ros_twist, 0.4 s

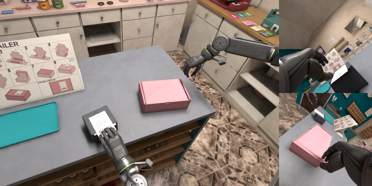R 556 -327 137, 0 0 -100, 56 83 0, 10, tips 13 28 104, 18 51 105, 3 51 105, -10 52 102, -23 53 91. L 521 178 123, 83 -8 -56, -55 5 -83, 30, tips 13 -18 105, 18 -61 106, 3 -61 105, -10 -61 103, -23 -63 91. Base. Camera 254 295 685, 49 -45 -75, -63 -78 5

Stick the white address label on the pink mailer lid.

right_twist: {linear: {x: 0.000, y: 0.000, z: 0.000}, angular: {x: 0.00, y: 0.00, z: 0.00}}
right_gripper: {position: 0.010}
right_thumb: {thumb_x: 0.000, thumb_y: 0.000, thumb_z: 0.000}
right_index: {index_x: 0.000, index_y: 0.000, index_z: 0.000}
right_middle: {middle_x: 0.000, middle_y: 0.000, middle_z: 0.000}
right_ring: {ring_x: 0.000, ring_y: 0.000, ring_z: 0.000}
right_little: {little_x: 0.000, little_y: 0.000, little_z: 0.000}
left_twist: {linear: {x: 0.036, y: -0.003, z: -0.072}, angular: {x: 0.00, y: 0.00, z: 0.00}}
left_gripper: {position: 0.030}
left_thumb: {thumb_x: 0.000, thumb_y: 0.000, thumb_z: 0.000}
left_index: {index_x: 0.000, index_y: 0.000, index_z: 0.000}
left_middle: {middle_x: 0.000, middle_y: 0.000, middle_z: 0.000}
left_ring: {ring_x: 0.000, ring_y: 0.000, ring_z: 0.000}
left_little: {little_x: 0.000, little_y: 0.000, little_z: 0.000}
cmd_vel: {linear: {x: 0.000, y: 0.000}, angular: {z: 0.000}}
